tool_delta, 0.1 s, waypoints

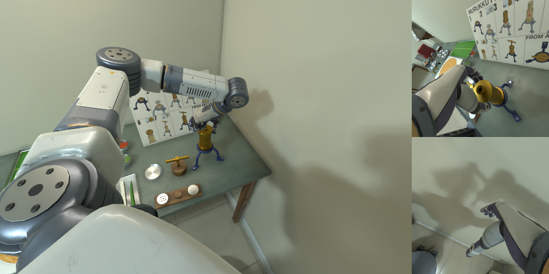R 306 171 -17, 0 100 0, 93 0 37, 96, tips 15 -12 123, 21 106 124, 4 106 125, -13 107 122, -28 104 102. L -5 492 496, 0 100 0, 97 0 -25, 62, tips 15 -8 124, 23 -85 125, 6 -85 125, -10 -40 66, -21 -39 59. Base. Head 39 47. Camera 686, 0 74 68, 100 0 0

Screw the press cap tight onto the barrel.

R500501500t500500500 L500500500500500501499t499501500i500500500m500501500r500500500l500500500 B500500500
